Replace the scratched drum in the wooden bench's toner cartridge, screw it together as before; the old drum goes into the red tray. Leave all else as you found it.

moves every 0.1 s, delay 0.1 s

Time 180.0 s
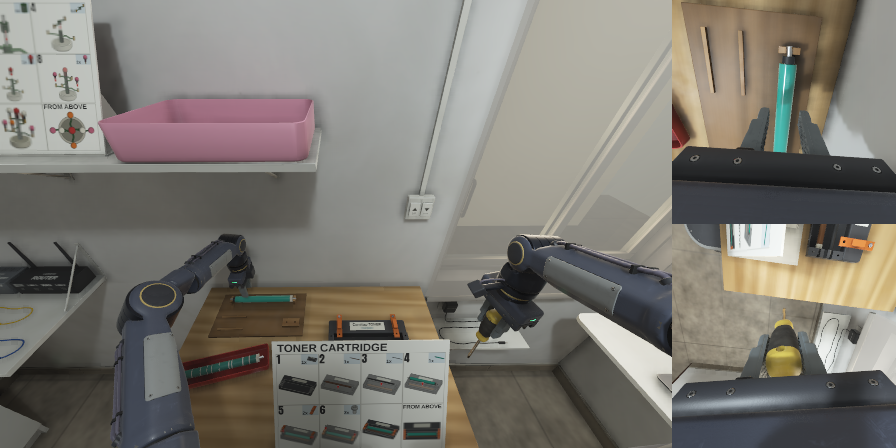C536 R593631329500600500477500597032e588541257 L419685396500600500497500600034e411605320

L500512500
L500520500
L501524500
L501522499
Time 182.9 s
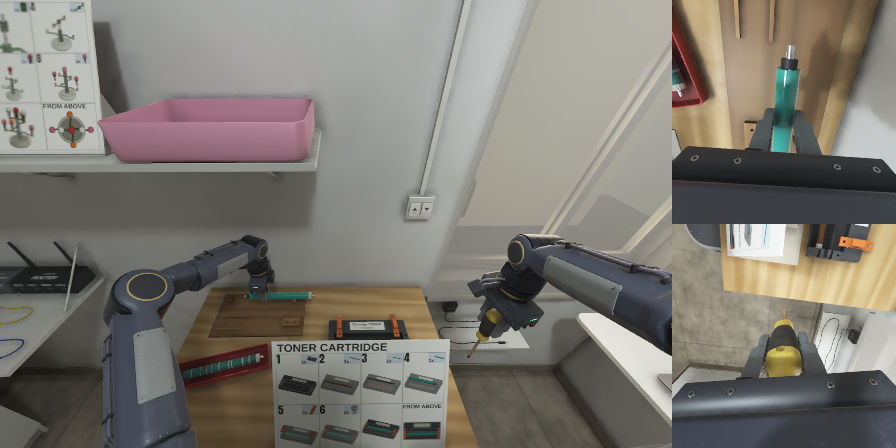C536 R593631329500600500477500597032e588541257 L445680384499600500497500600023e413592318

L550499474e515490504
L551499474e518492506
L550499475
L552500474
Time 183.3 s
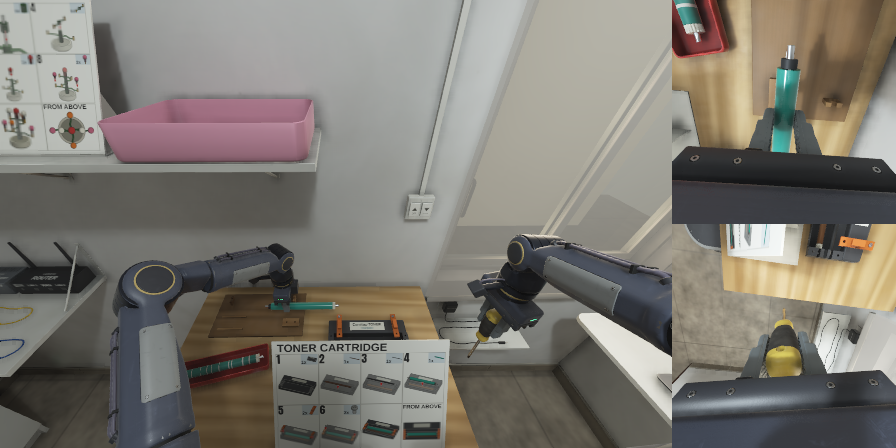C536 R593631329500600500477500597032e588541257 L467680373499600500497500600023e421588321

L549500475
L550499475
L551499474500501499500e528499508
L550499474e529501508
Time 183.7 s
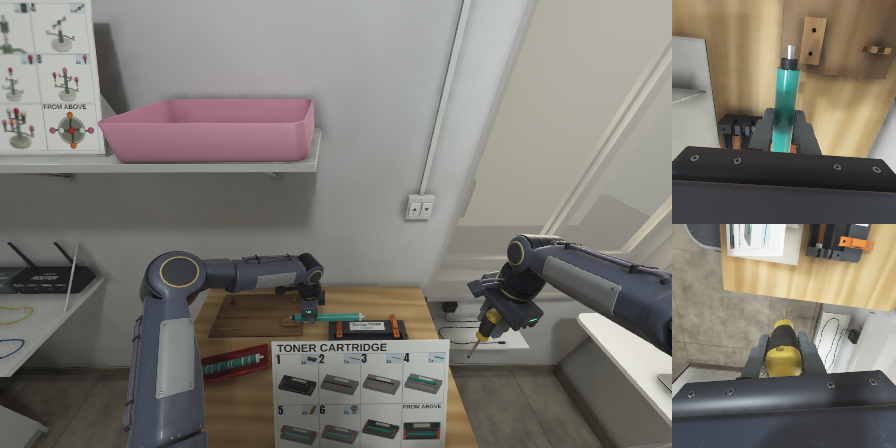C536 R593631329500600500477500597032e588541257 L489680363499600500498500600023e433586324

L550500475e533501507
L548500476e534502506
L541502479500500500500e531504505
L530509484
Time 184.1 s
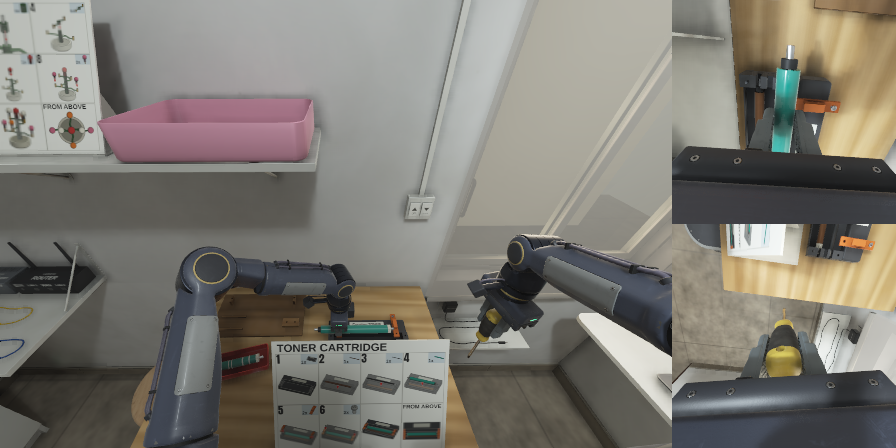C536 R592631329500600500477500597032e587541257 L510681353499600500498500600023e447586327

L519517489
L508518495
L502516498
L499509499
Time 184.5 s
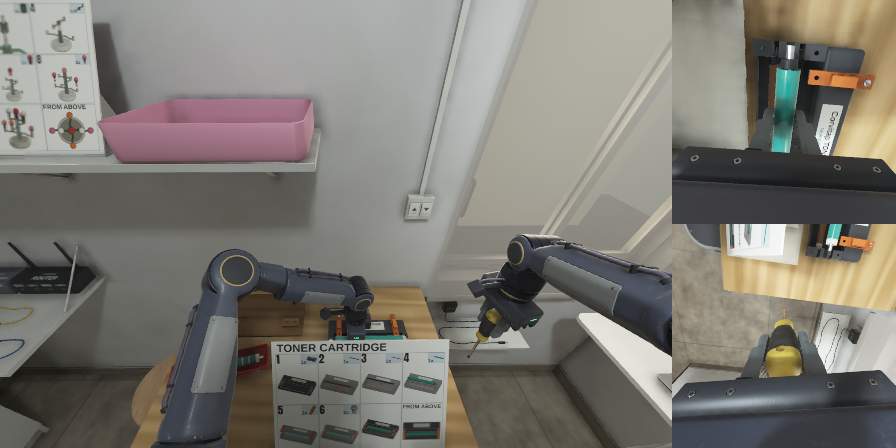C536 R592631329500600500477500597032e587541257 L517688350499600500498500600023e453591328

hold
hold
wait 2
L498499499
hold
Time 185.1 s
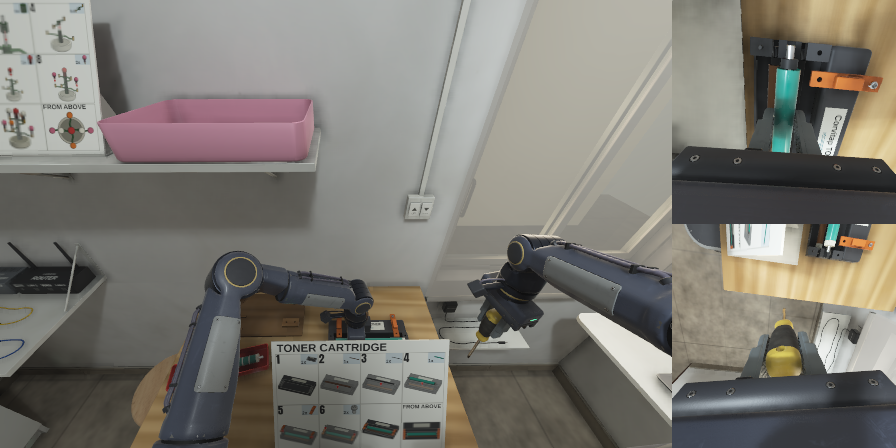C536 R593631329500600500477500597032e587541257 L517689350499600500498500600023e453591329

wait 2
L499500500
L499501501500500501500
L500503500
L500503499500500502500
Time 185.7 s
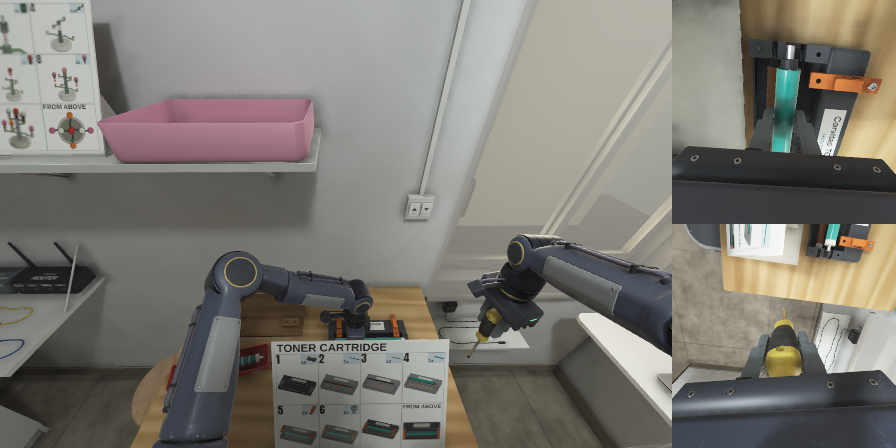C536 R593631329500600500477500597032e587541257 L517690350498600500498500600023e454592329

L499503499501500502500
L499502499501500502500
L500501499
L502500499
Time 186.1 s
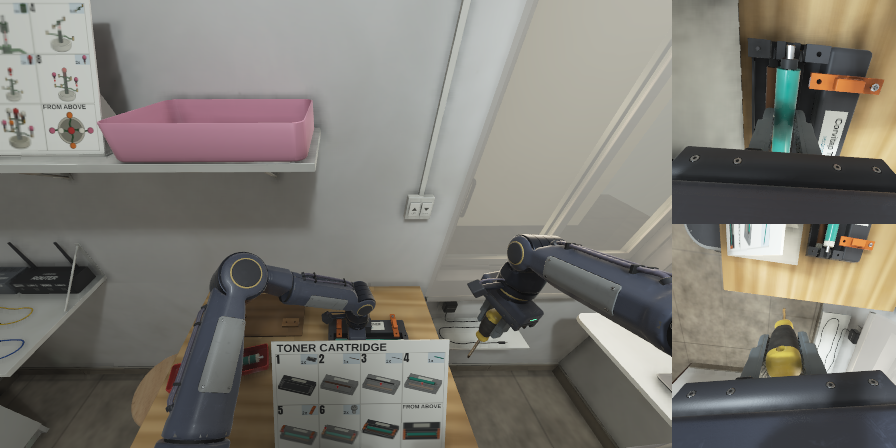C536 R593631329500600500477500597032e587541257 L517691350496600501498499600023e456592329

L503500499
L503500499500500500500
L502501499
L501503499500500498500
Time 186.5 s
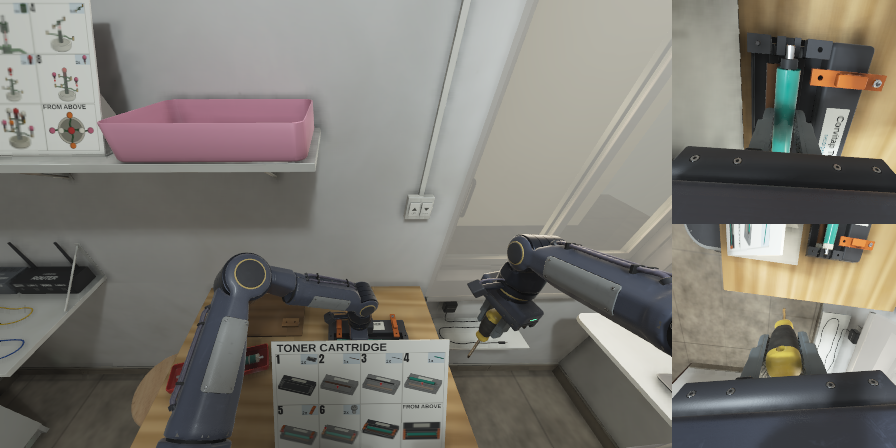C536 R593631329500600500477500597032e587541257 L518692350495600500498499600023e457593329

L500505499500500497500
L499505499500500497500
L499505499500500497500
L499505499
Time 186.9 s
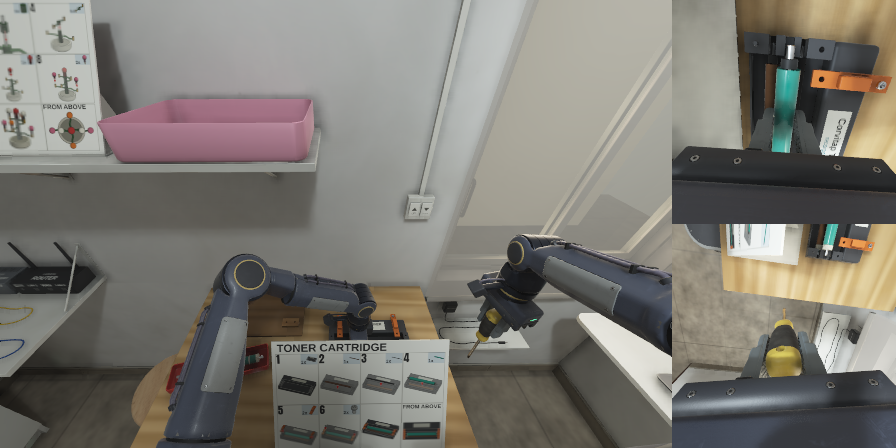C536 R593631329500600500477500597032e587541257 L518694350499600500498500600023e455594330

L500505499
L500503499
L500501499
L499499499
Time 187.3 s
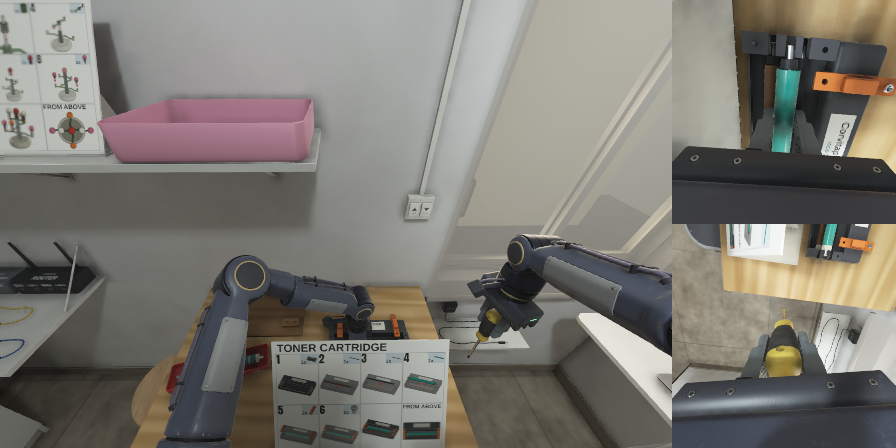C536 R593631329500600500477500597032e587541257 L518696350500600500498500600023e456595330

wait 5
L499499500500500500514
L499499500500500500510
hold
hold
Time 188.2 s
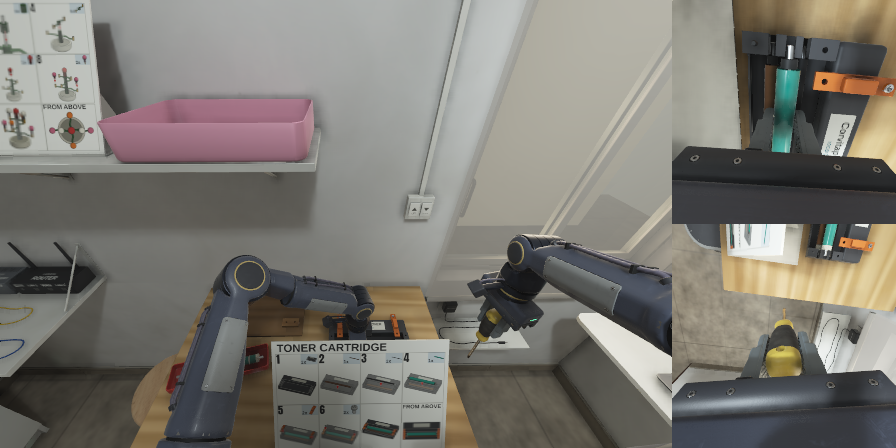C536 R593631329500600500477500597032e587541257 L518696350500600500498500600030e455595330

hold
hold
L499497499
L499490499
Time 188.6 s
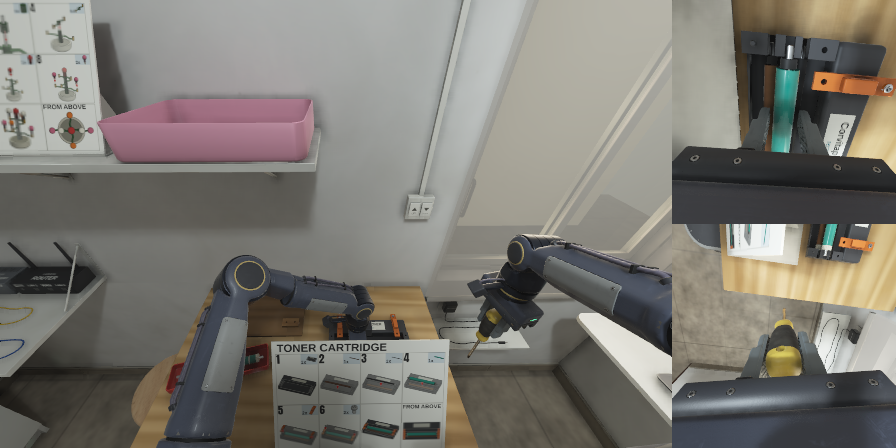C536 R593631329500600500477500597032e587541257 L518695350500600500498500600033e455595330

L501481499500501500493
L504474500500505500500
L507474503500511500500
L514481506500518499500
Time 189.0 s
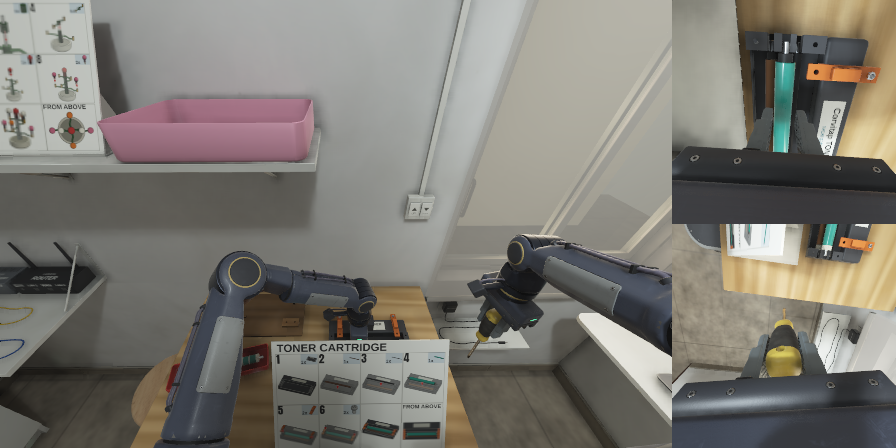C536 R593631329500600500477500597032e587541257 L520686351500600500506500600026e455590328

L521489510500527500500
L527495513500535500500
L530498514500539500500e525522504
L531499515500541500500e527525503
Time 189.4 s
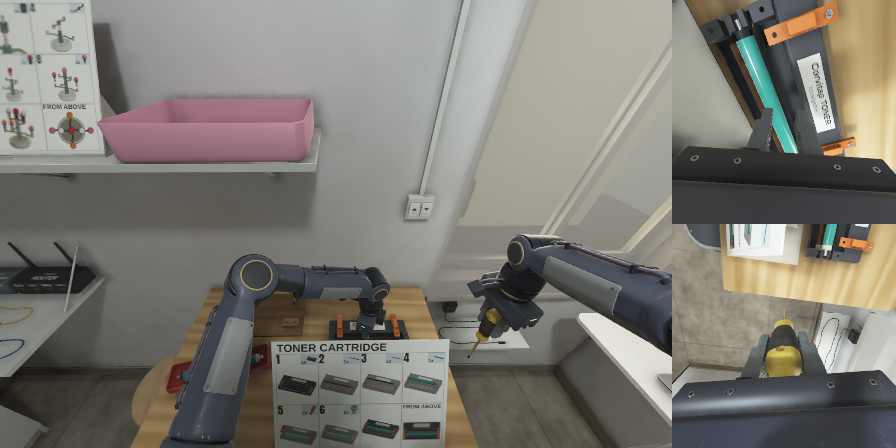C536 R592631329500600500477500597032e587541257 L531683357500600500552500585026e463596330

L532500515500542500500
L532500515500542500500
L532499515501541499500
L530499514501539499500
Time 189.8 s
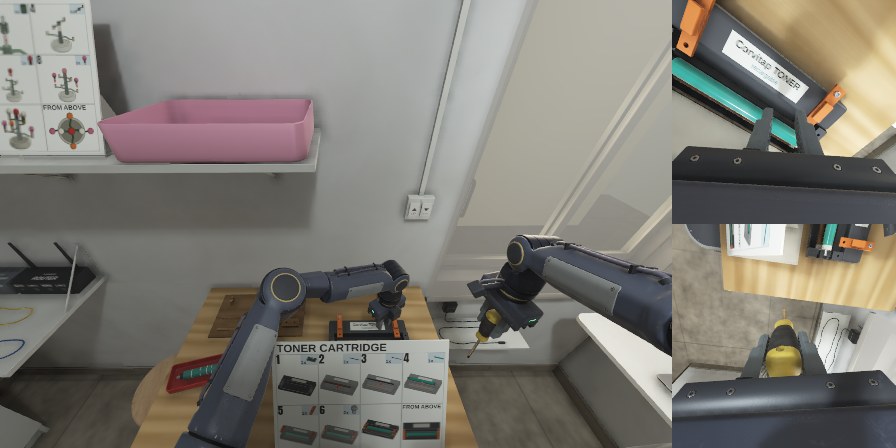C536 R592632329500600500477500597032e587541257 L545683363500600499592501539026e478606328

L524499512501533499500
L517499508501523500500
L510499505501515500500
L504499502
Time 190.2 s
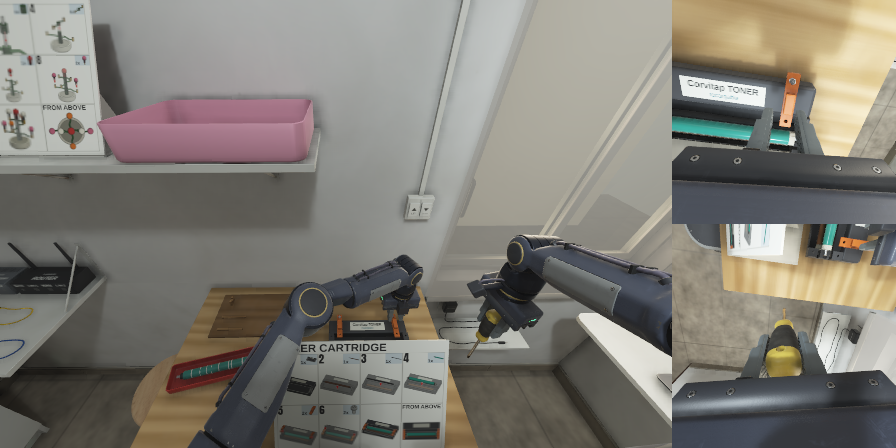C536 R592632329500600500477500597032e587541257 L553683368499600499600501503026e489611325

L500499500
hold
L499499499500500500500
hold
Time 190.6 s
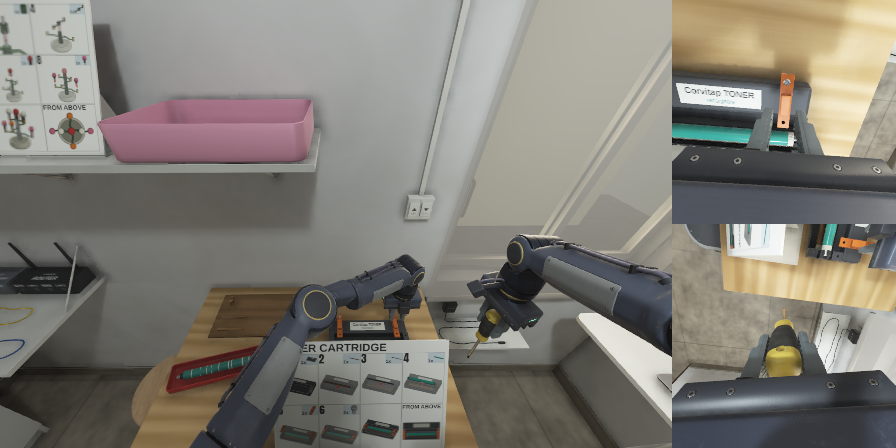C536 R592632329500600500477500597032e587541257 L554683368500600500600500502026e490611325

hold
L500508498
L500516498
L500520498501501499500
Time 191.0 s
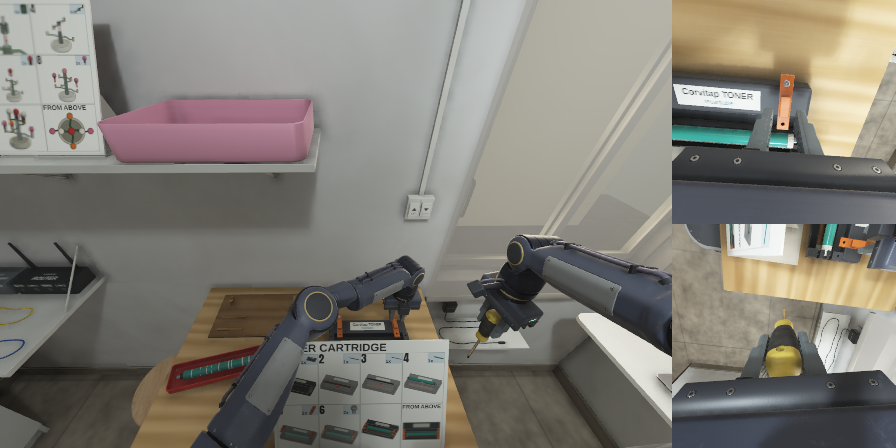C536 R592632329500600500477500597032e587541257 L554687368499600499600501502026e491613324

L500518499
L500511499
hold
L499499499
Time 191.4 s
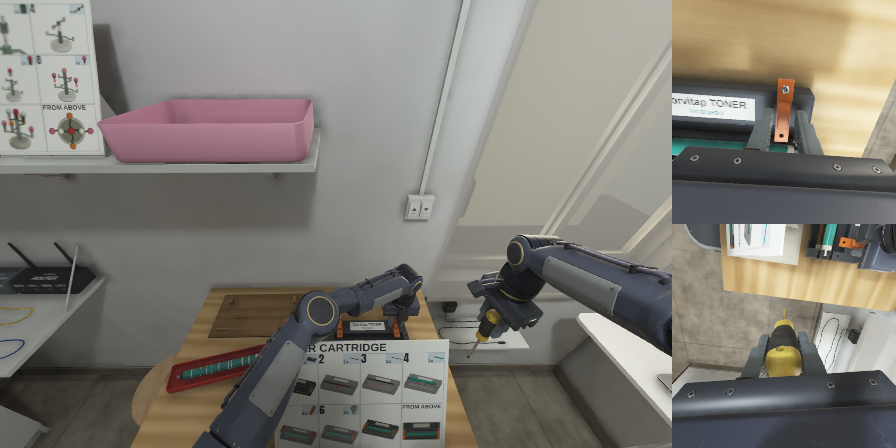C536 R592632329500600500477500597032e587541257 L554692368500600500600500501026e491616324

L499499499500500500482
hold
hold
hold
hold
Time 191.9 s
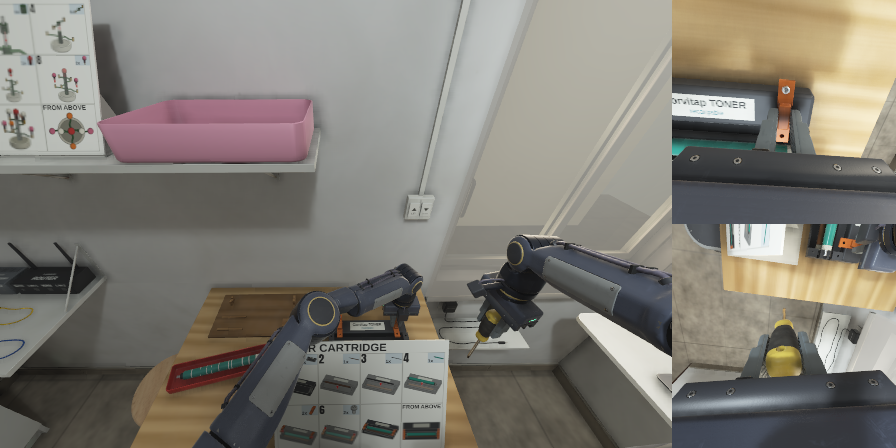C536 R592632329500600500477500597032e587541257 L554692368500600500600500501013e491616324

hold
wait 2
L499491498
L500485496e497494501
L503485488e496493502
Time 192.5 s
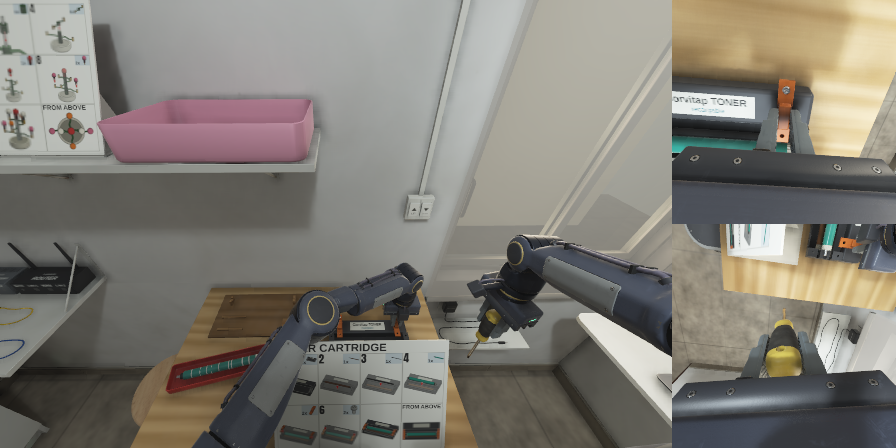C536 R592631329500600500477500597032e587541257 L555689367500600500600500501013e490614325

L507491478
L510495472
L512500468
L511501470
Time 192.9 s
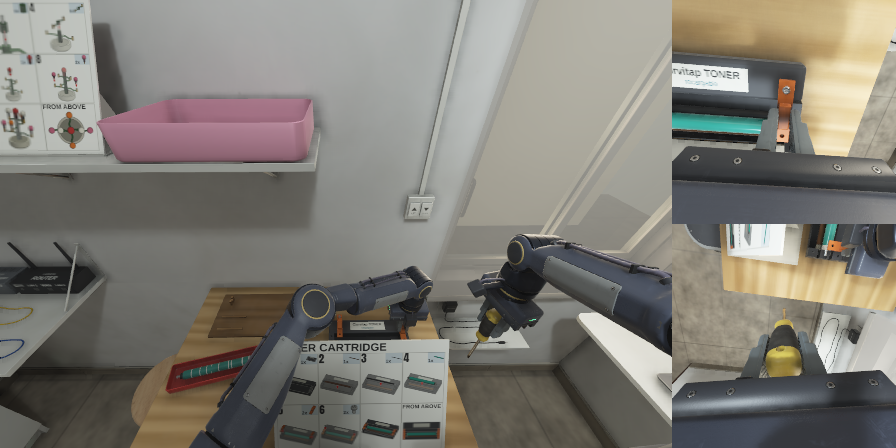C536 R592631329500600500477500597032e587541257 L559687356500600500600500501013e489610325

L508500478
L504500487
hold
hold
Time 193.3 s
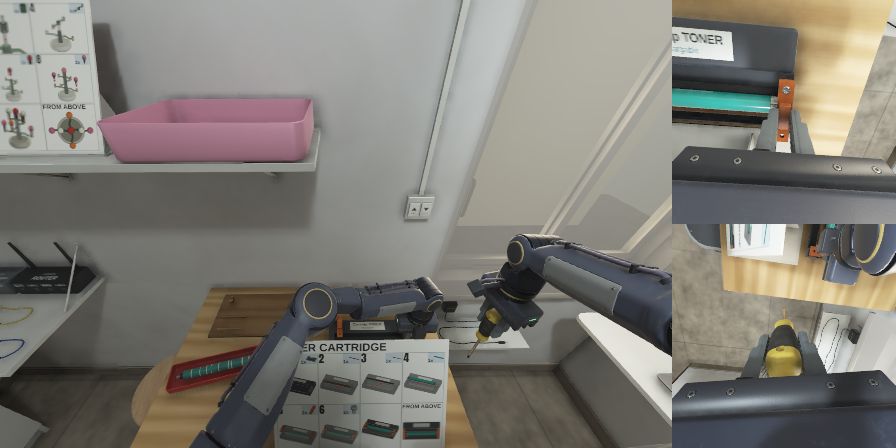C536 R592631329500600500477500597032e587541257 L562687351500600500600500501013e490609324

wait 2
L499500500
L499502500
L499503499
L499504499
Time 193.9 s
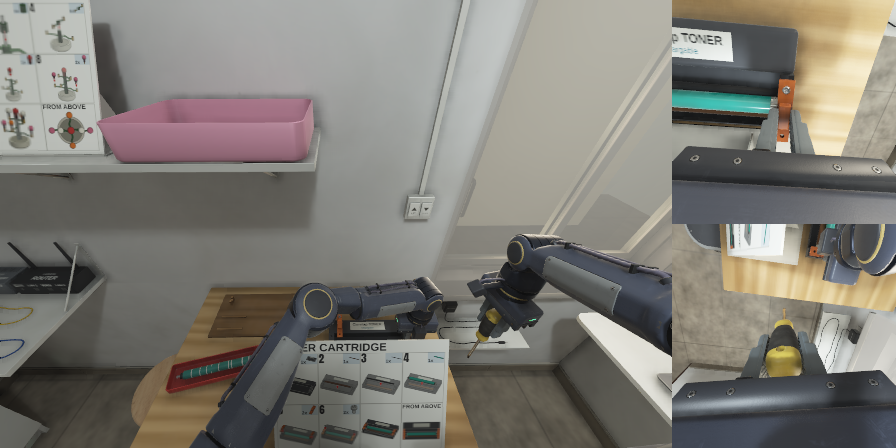C536 R592631329500600500477500597032e587541257 L562688351500600500600500501013e490609324

L499505499
L499505499
L499505499
L499499499
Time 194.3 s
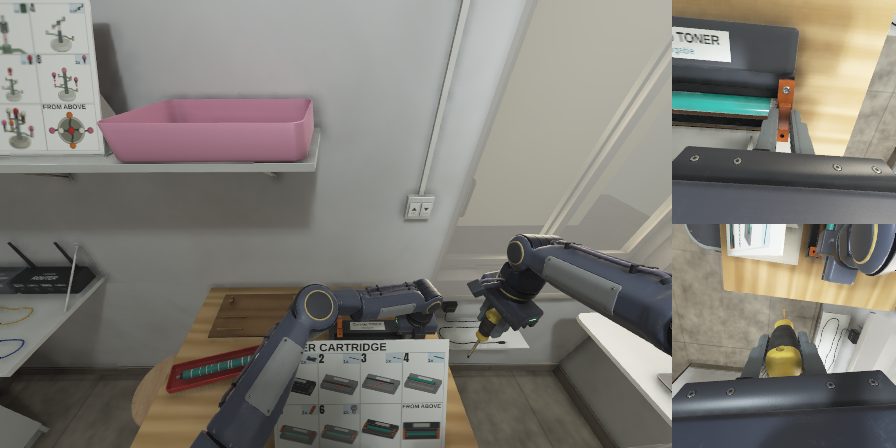C536 R592631329500600500477500597032e587541257 L562690351500600500600500501013e491610324

hold
hold
L499499499
hold
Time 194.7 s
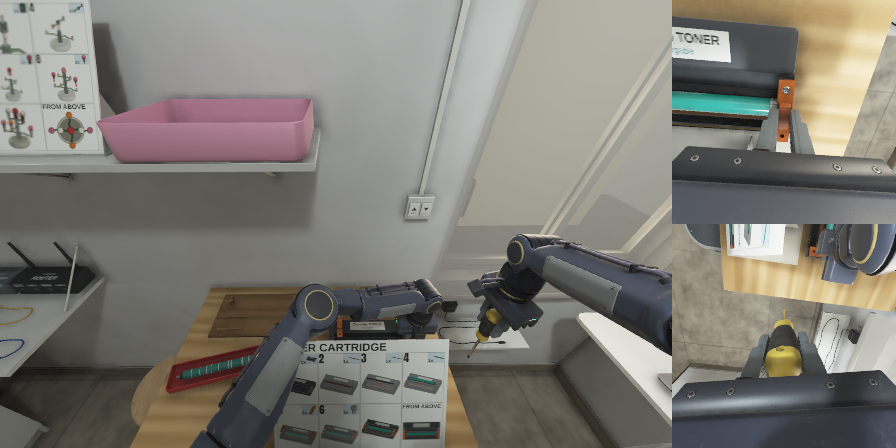C536 R592631329500600500477500597032e587541257 L562690351500600500600500501013e491610324

hold
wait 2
L499500500
L499500499
L499500498
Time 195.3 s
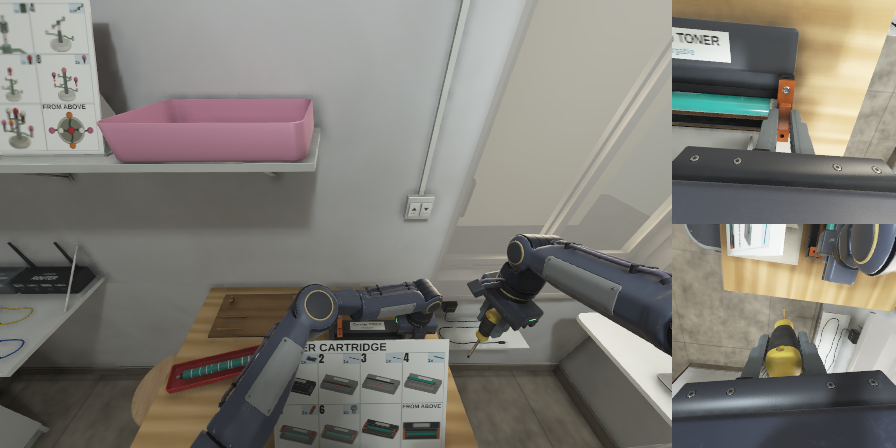C536 R592631329500600500477500597032e587541257 L562690351500600500600500501013e491610324

L500500498
hold
L500501499
L500500500
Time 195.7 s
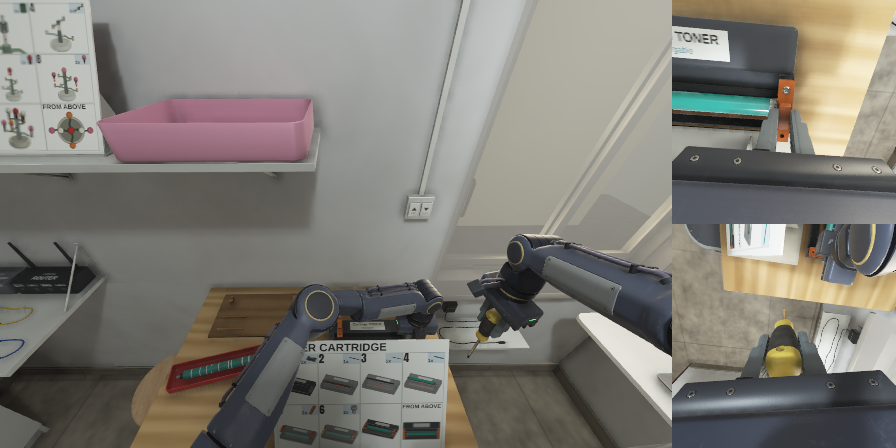C536 R592631329500600500477500597032e587541257 L562690351500600500600500501013e491610324

hold
L499500499
L499502499
L499503499
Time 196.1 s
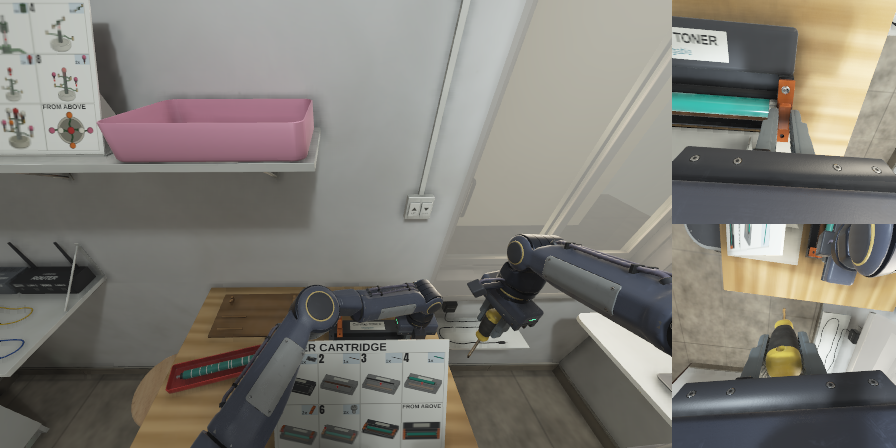C536 R592631329500600500477500597032e587541257 L562691351500600500600500501013e491611324

L499503499
L499502499500499500500
L499501499
hold
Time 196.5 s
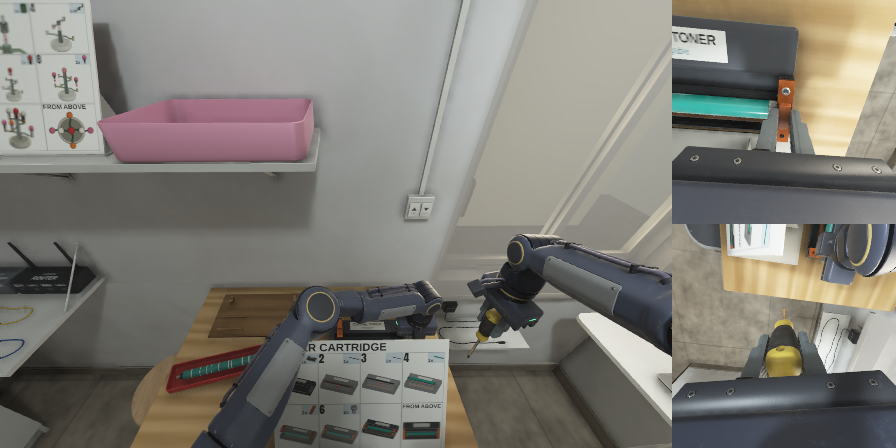C536 R592631329500600500477500597032e587541257 L562691351500600500600500502013e491611324

hold
L499499499
hold
hold
hold
L499499499500500500514
L499499499500500500513
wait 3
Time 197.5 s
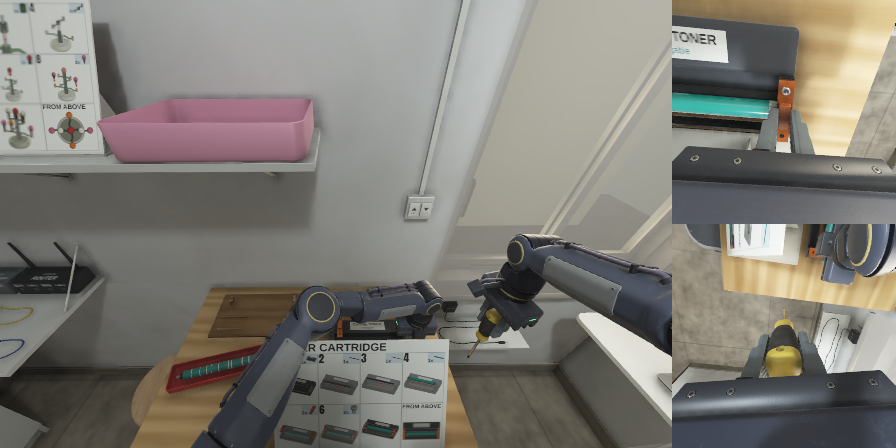C536 R592631329500600500477500597032e587541257 L562691351500600500600500502020e491611324

hold
L499498499
L499492499
L497484499
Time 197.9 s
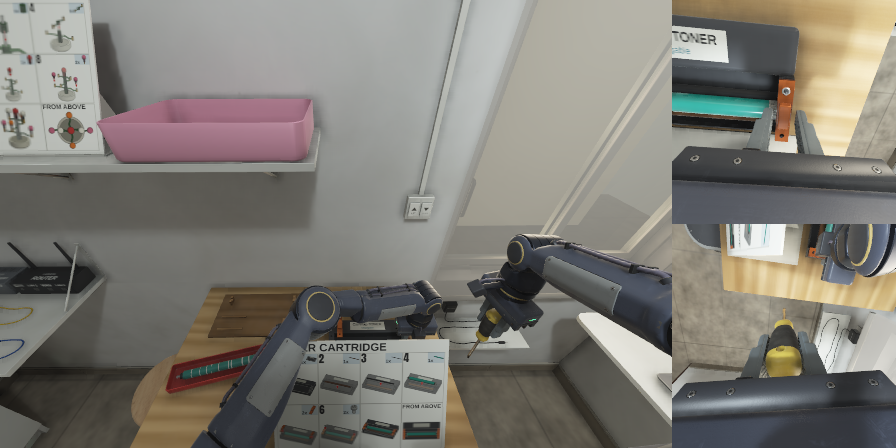C536 R592631329500600500477500597032e587541257 L562690351500600500600500502026e491610324

L489480502
L479480505
L464487510
L453495513
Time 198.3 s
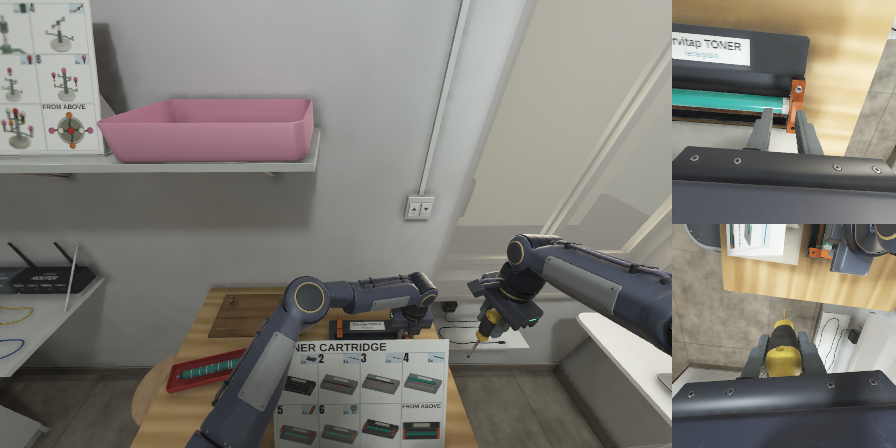C536 R592631329500600500477500597032e587541257 L553683353500600500600500502026e482604327

L445499516e451492513
L444499515e450494510
L443499516e452495507
L445499515
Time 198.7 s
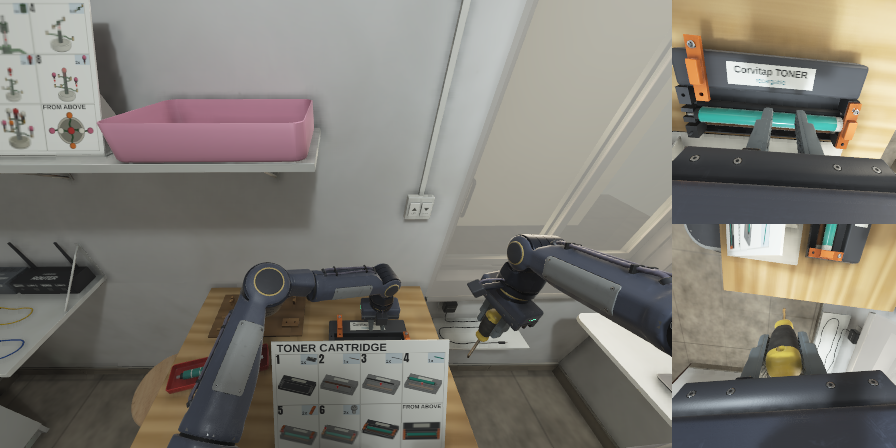C536 R592631329500600500477500597032e587541257 L530683360500600500600500502026e461600331

L446499515
L451499514
L461499511
L475499506
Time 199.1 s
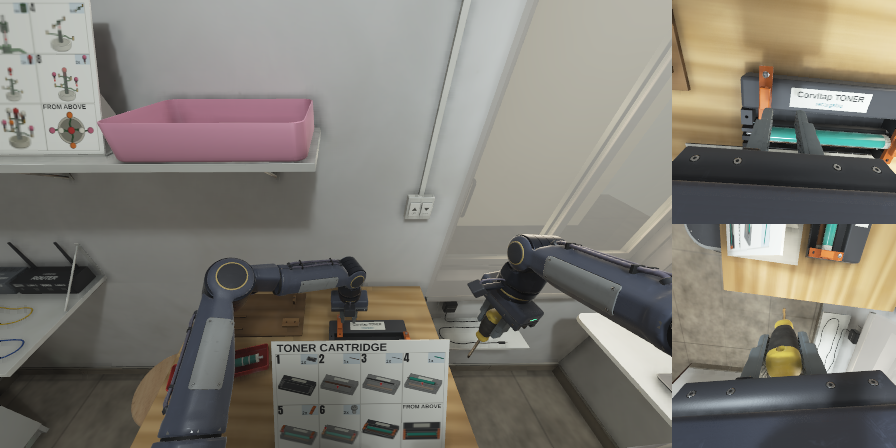C536 R593631329500600500477500597032e588541257 L510683366500600500600500502026e445597330

L487500502
hold
hold
hold
L499508499
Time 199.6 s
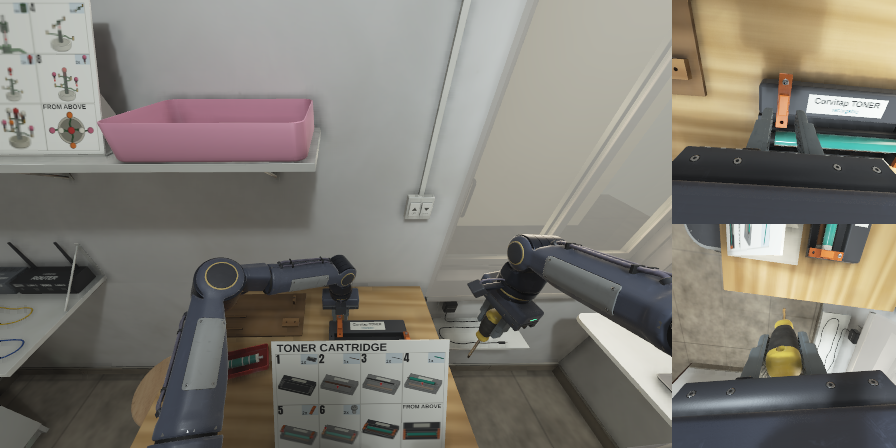C536 R593631329500600500477500597032e587541257 L507683367500600500600500502026e443597330

L499516499e500513503
L499520499
L499519499
L499511499
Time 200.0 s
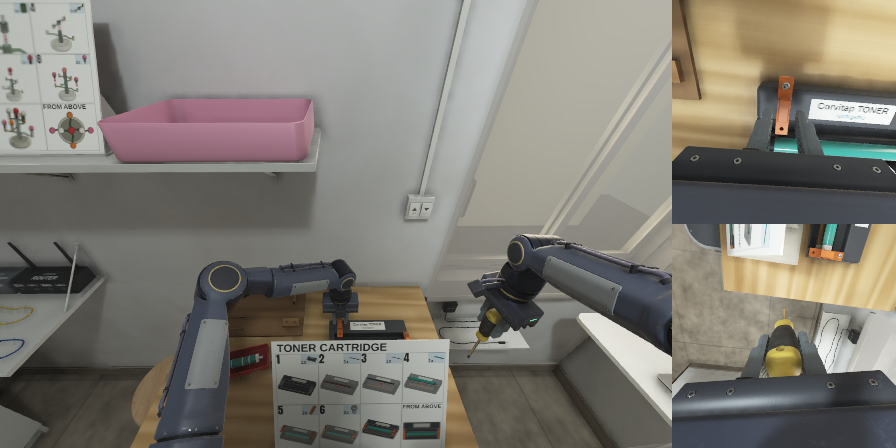C536 R593631329500600500477500597032e588541257 L506690367500600500600500502026e443602331

hold
hold
L500499499500500500482
hold
hold
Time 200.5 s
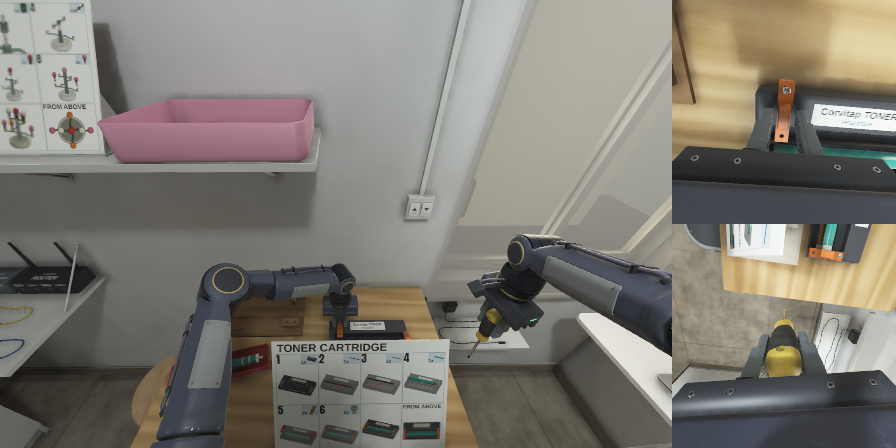C536 R593631329500600500477500597032e587541257 L507692367500600500600500502026e444603331

hold
hold
hold
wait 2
L499492498
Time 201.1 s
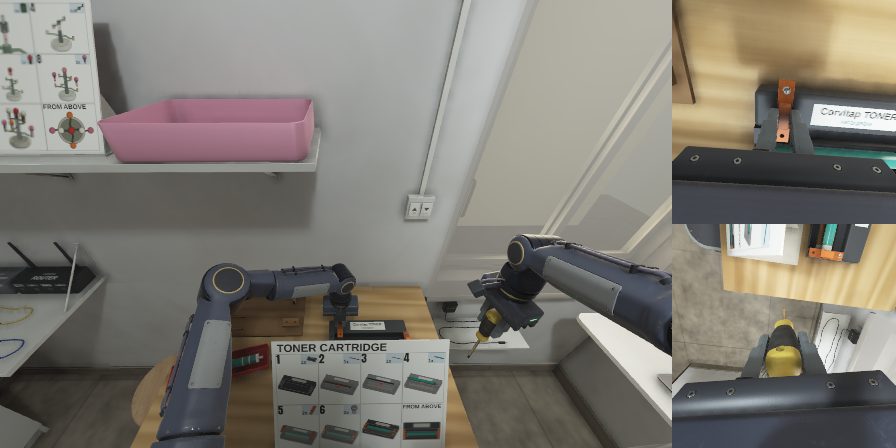C536 R593631329500600500477500597032e587541257 L507692367500600500600500502013e444603331

L498485496
L495485488
L491490479
L487496471
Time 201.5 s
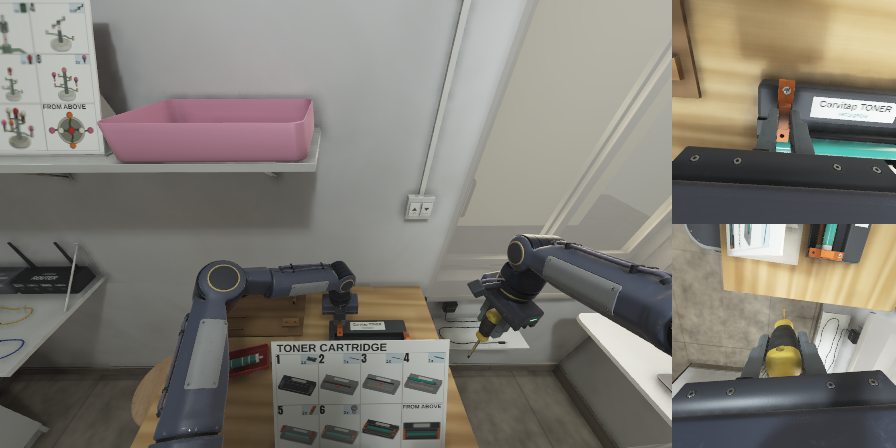C536 R593631329500600500477500597032e587541257 L505687364500600500600500502013e440597329

L486500468e481491494
L487501471
L490501477
L495500487
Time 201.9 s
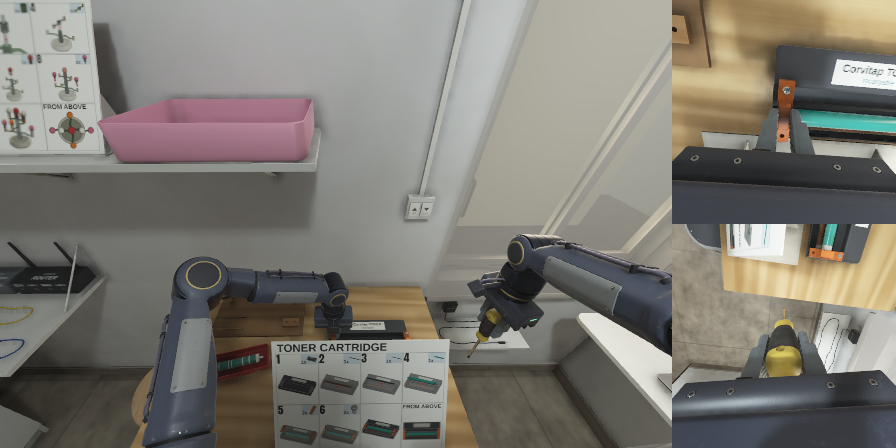C536 R593631329500600500477500597032e588541257 L500687351500600500600500502013e434593327

hold
hold
hold
hold
